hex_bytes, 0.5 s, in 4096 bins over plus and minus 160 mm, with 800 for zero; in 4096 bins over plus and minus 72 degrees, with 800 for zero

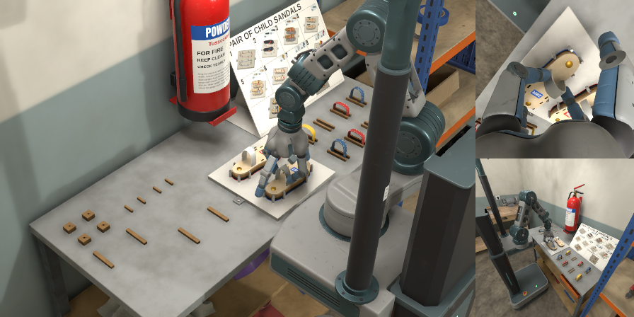R 123 1197 1397, -5 100 3, -74 -6 67, 29, tips 0 -23 156, 97 0 156, 0 25 157, -98 0 155. Base. Camera 1263, 0 63 77, 100 0 0

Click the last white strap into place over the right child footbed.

8027F38FF800800800EA380080C7E7800800800800817823800800800800800800
